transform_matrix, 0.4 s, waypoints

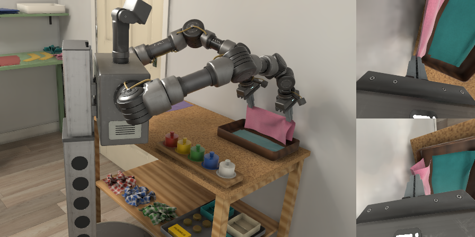R 766 -97 140, 38 19 -91, -81 -40 -42, 2. L 673 87 140, 38 19 -91, -81 -41 -42, 2. Base. Camera -116 -1384 687, 26 89 -36, 96 -26 6
right matrix: 0.446 -0.812 0.377 0.766 -0.895 -0.405 0.187 -0.097 0.001 -0.421 -0.907 0.140; gripper: 0.002
left matrix: 0.449 -0.810 0.378 0.673 -0.894 -0.407 0.189 0.087 0.001 -0.423 -0.906 0.140; gripper: 0.002
base: 0.000 0.000 0.000

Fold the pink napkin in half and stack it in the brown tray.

right matrix: 0.453 -0.806 0.382 0.752 -0.892 -0.409 0.194 -0.104 0.000 -0.429 -0.903 0.127; gripper: 0.000
left matrix: 0.450 -0.809 0.379 0.659 -0.893 -0.408 0.190 0.080 0.001 -0.424 -0.906 0.127; gripper: 0.004
